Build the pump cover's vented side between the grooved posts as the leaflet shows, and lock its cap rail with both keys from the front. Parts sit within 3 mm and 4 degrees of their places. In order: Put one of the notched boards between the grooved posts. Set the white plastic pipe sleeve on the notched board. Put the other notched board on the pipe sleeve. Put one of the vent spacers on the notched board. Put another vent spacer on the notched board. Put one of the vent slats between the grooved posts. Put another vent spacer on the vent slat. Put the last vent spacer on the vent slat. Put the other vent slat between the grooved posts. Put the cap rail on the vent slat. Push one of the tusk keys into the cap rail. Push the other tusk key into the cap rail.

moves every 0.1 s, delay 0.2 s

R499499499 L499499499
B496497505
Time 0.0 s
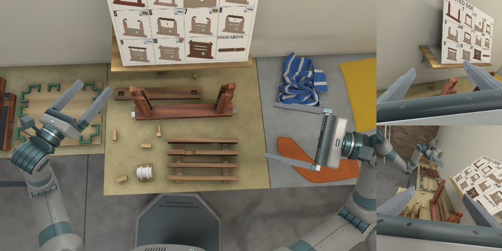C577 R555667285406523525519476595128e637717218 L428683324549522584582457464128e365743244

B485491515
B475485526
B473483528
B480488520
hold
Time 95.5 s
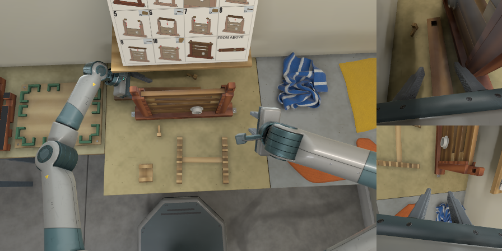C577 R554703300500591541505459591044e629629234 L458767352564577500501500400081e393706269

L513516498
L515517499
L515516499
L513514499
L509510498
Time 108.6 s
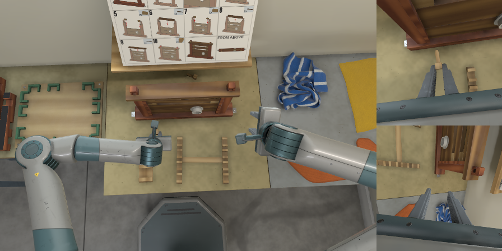C577 R554703300500591541505459591044e629628234 L467761301495591541600503506017e386690270

L486426499
L485426501500500499500
L485427503501500498500
L486431505501501497500e481461487
L486436508501501497500e483465487
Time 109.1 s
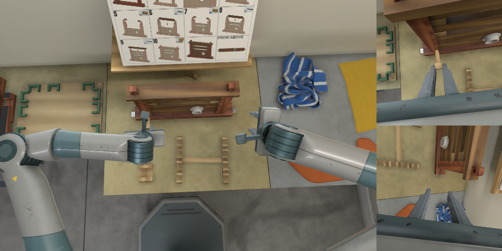C577 R554703300500591541505459591044e629629233 L462732301493591542600505506017e382671269

L487447511500501497500e485472488
L488459514500501497500
L490471517500502498500
L491480517
L494489513500501500500
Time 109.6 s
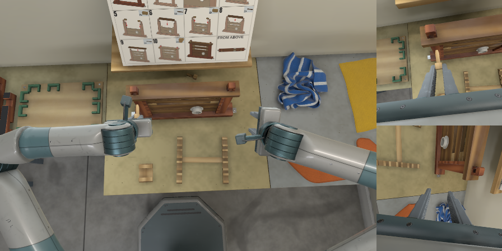C577 R554703300500591541505459591044e629628234 L456708305498591542600500505017e375658264

hold
hold
hold
hold
R505505507499498501500 L499503501
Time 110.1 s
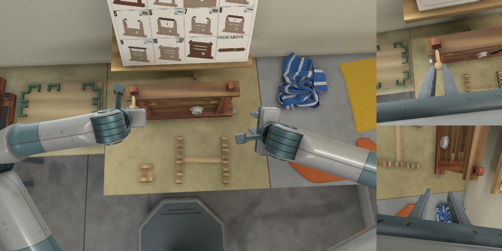C577 R554703300500591541505459591044e629628234 L454703310499591542600500503017e374656263

R510512517499496503500 L499506503
R515524532498495508500 L500506506
R516533544498495514500 L500504509
R512537550497497520500e515543505 L500501511
R505538551497499525500e511541507 L499500511
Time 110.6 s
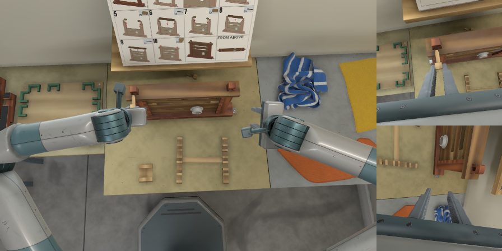C577 R557708306494592539503461592044e632633234 L454705311499591542600500504017e374657263

R498539551496501529500e506545513 L498500513
R493542552495503533500e502550518 L498500514
R491546554494505533500 L498500516
R490550556494506532500 L499499516
R484552555494507528500 L499499514
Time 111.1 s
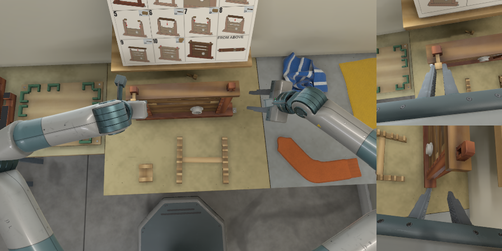C577 R558724327460586532515472595044e636650237 L454705317499591542600500504017e375658264

R477552553495507524500 L499499511
R466551550496506520500
R457549546496506517500 L498499503501500500517
R448547542497506515500
R442543538497506513500
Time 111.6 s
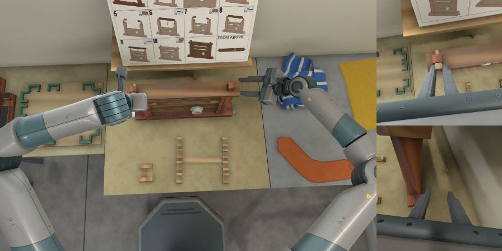C577 R551745349435570529530489595044e628674251 L454705322499591542600500504018e376658265

R439539533498505511500
R440533528498505509500e446538529
R449525520499504506500
R460517514499503504500
R476509507
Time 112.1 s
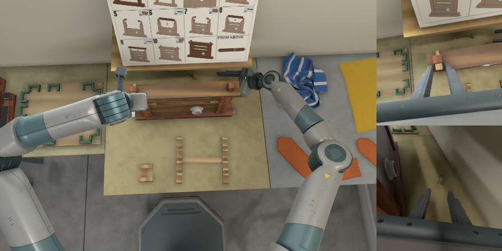C577 R529762364426560531537499593044e609694265 L454705322498591542600500504034e376658265

R487504503
hold
R498499499
hold
hold
